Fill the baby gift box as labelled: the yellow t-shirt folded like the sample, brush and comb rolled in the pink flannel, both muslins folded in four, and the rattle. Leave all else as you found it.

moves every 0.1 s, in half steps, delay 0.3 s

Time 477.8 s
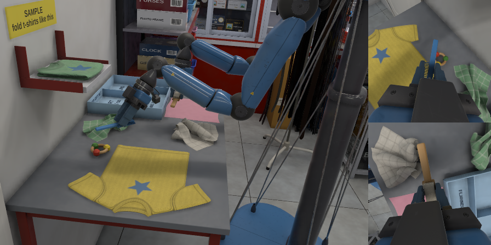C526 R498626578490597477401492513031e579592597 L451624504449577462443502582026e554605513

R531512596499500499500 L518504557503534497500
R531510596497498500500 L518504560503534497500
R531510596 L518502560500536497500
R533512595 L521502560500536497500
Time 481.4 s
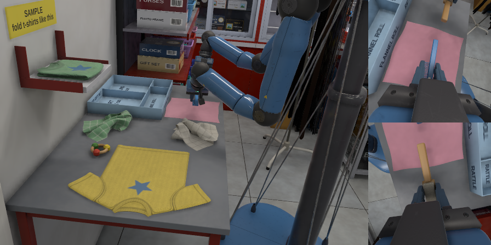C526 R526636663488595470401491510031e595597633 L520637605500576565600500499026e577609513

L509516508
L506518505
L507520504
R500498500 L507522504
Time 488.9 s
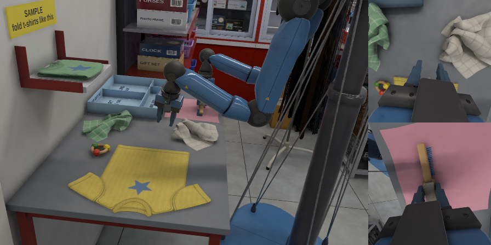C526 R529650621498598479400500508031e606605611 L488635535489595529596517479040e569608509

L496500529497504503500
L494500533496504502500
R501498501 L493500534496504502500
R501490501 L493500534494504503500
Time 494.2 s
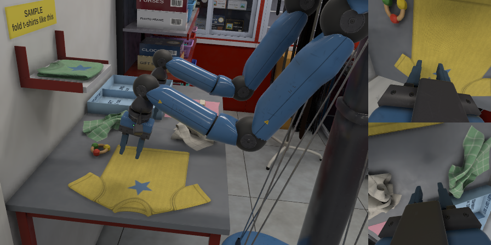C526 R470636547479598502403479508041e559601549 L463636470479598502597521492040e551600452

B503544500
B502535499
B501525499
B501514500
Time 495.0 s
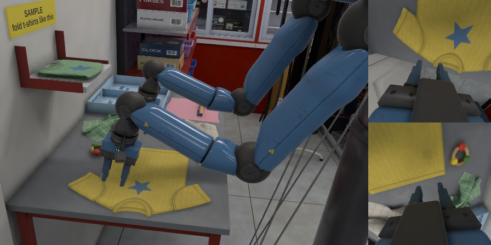C526 R465635514479598502403479508041e554601513 L459636437479598502597521491040e545600416

hold
R498506496500500497500 L498506496500500497500
R496514496500500494500 L496514496500500494500
R493518496500500492500 L493520496500500492500
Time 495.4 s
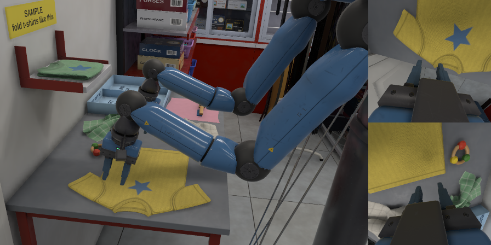C526 R465636515479598502403479509041e554601513 L459636438479598502597521491040e545600416

R490522496499500489500 L493524496499500489500
R490526493499498489500 L493524493499498489500
R488526492499498489500 L491526492499498489500
R491524492498500487500 L491526492499500489500
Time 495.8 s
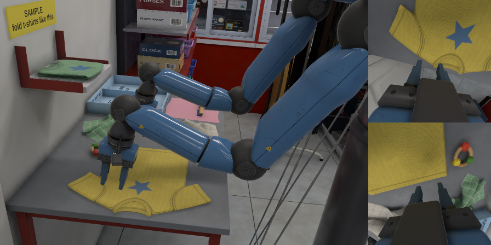C526 R464640514486599501401485509041e550599513 L457640437486599501599515491040e542598416

R491524492499500489500 L491524492499500489500
R491524495501500490500 L493524493498500490500
R493522496500500492500 L496524496500500492500
R496518496498500493500 L497518497500498494500
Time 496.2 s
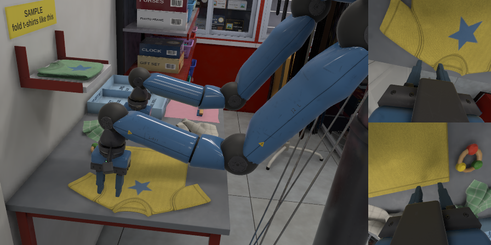C526 R461646512495600501400495508041e544595512 L455646435495600501600505492040e536595416

R499516499 L497514497498498496500
R499512499 L499512499
R501510499 L500510500
R501510499 L501510499
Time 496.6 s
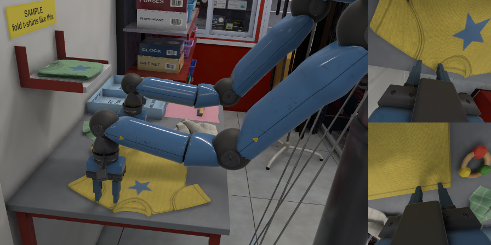C526 R460650512500600500400500508041e540592512 L454651435500600500600500493040e532592417

R500510500 L500508500
R500508500 L500508500
R501506501 L500506500
R501504501500500500497 L500504500
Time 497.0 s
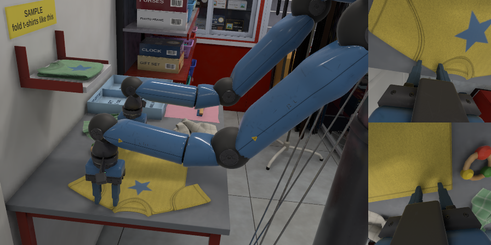C526 R460653512500600500400500508041e540592512 L454653434500600500600500493040e532592417

R500504500500500500496 L501504501
R500502500500500500509
hold
hold
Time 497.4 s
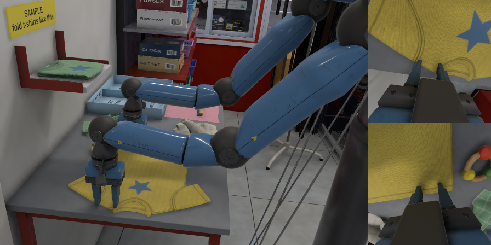C526 R460654512500600500400500508041e540592512 L454654434500600500600500493040e532592417

R500502500
hold
hold
hold
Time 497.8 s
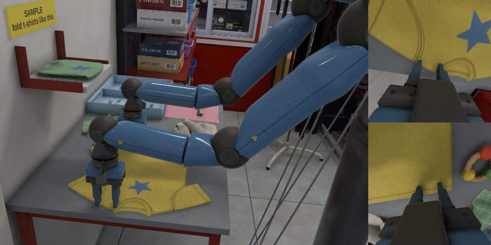C526 R460654512500600500400500508040e540592512 L454654435500600500600500493040e532592417

hold
R500504500 L500504500
hold
R500504500 L501506499
R500506500
hold
L500506500
hold
R500504500500500500495 L500506500500500500495
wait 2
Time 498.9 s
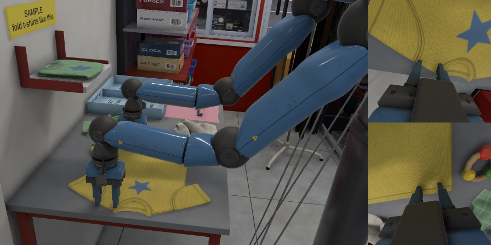C526 R460654512500600500400500508040e540592512 L454654435500600500600500493040e532592417

hold
hold
hold
R500506500499500499496 L500506500500500500496
hold
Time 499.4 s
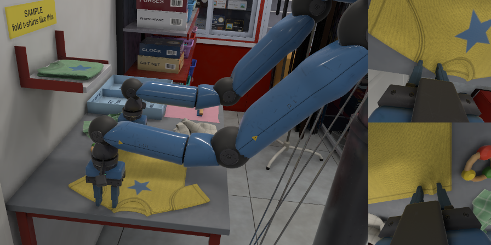C526 R460654512500600500400500508035e540592512 L454654435500600500600500493035e532592417

hold
R500504500500500500495 L500506500500500500495
hold
hold
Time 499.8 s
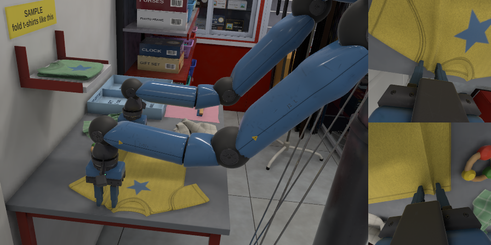C526 R460654512500600500400500508032e540592512 L454654435500600500600500493031e532592417

hold
R500506500501500499496 L500506500500500500496
hold
hold
R500504500500500500495 L500506500500500500495
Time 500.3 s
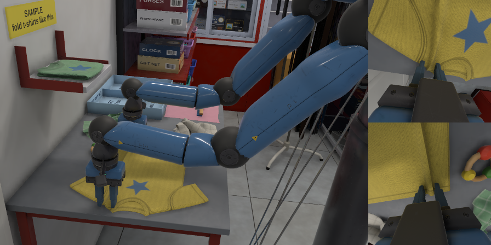C526 R460654512500600500400500508027e540592512 L454654435500600500600500493027e532592417

hold
hold
R500506500500500500495 L500506500500500500495
hold
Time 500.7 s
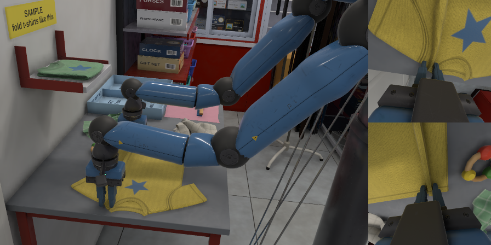C526 R460654512500600501400500508018e540592512 L454654435500600500600500493018e532592417

hold
R500506500499500499493 L499506499500500500493
R500504500499500499493 L499506499500500500493
hold
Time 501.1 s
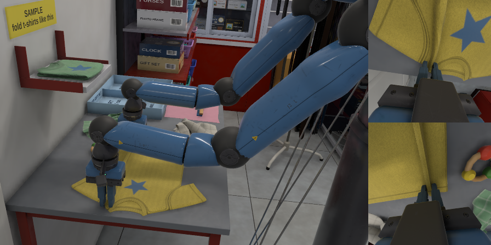C526 R460654512500600501400500508014e540592512 L454654435500600500600500493014e532592417

L501506499
hold
hold
hold
hold
